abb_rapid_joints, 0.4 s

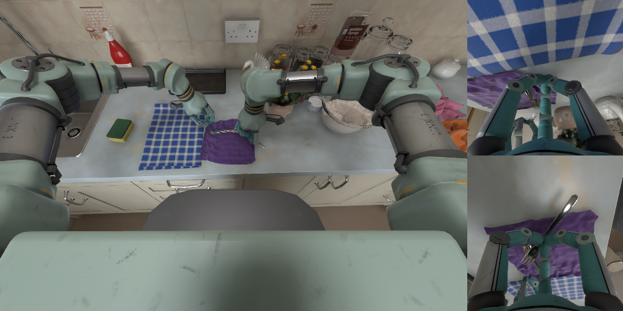R joints 85 21 -102 98 110 -92 -31, 482 -62 951, 0 1 -100, -72 69 0, 2, tips 0 -12 132, 6 5 132, -7 3 132. L joints 86 29 -111 79 -90 57 50, 581 103 934, 7 -37 -93, 93 36 -8, 0, tips 0 5 148, 7 -4 147, -6 -2 148. Torso joints 468. Base. Head 0 60. Camera 95 0 1486, 50 0 -87, 0 -100 0
T_ROB_R: MoveAbsJ [84.8,21.2,-101.8,97.6,110.2,-91.7,-31.4], vmax, fine, tool0;
T_ROB_R: g_MoveTo 2.3;
T_ROB_R: Set_thumb [0.0,-12.0,132.2];
T_ROB_R: Set_index [6.3,4.5,132.4];
T_ROB_R: Set_middle [-7.0,3.4,132.3];
T_ROB_L: MoveAbsJ [86.5,29.0,-110.6,78.9,-89.8,56.7,49.7], vmax, fine, tool0;
T_ROB_L: g_MoveTo 0.0;
T_ROB_L: Set_thumb [0.0,5.4,147.7];
T_ROB_L: Set_index [7.0,-4.3,146.7];
T_ROB_L: Set_middle [-6.1,-2.2,148.5];
Set_torso [467.6];
Set_base [0.0,0.0,0.0];
Set_head [-0.1,59.9];

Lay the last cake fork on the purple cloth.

T_ROB_R: MoveAbsJ [83.1,17.6,-99.0,92.8,111.1,-94.5,-50.2], vmax, fine, tool0;
T_ROB_R: g_MoveTo 0.0;
T_ROB_R: Set_thumb [0.0,-8.8,130.6];
T_ROB_R: Set_index [2.7,1.3,129.4];
T_ROB_R: Set_middle [-3.2,1.4,129.3];
T_ROB_L: g_MoveTo 56.6;
T_ROB_L: Set_thumb [0.0,-29.7,119.6];
T_ROB_L: Set_index [-32.5,19.4,105.8];
T_ROB_L: Set_middle [35.8,21.0,102.5];
Set_base [-0.1,0.0,0.0];
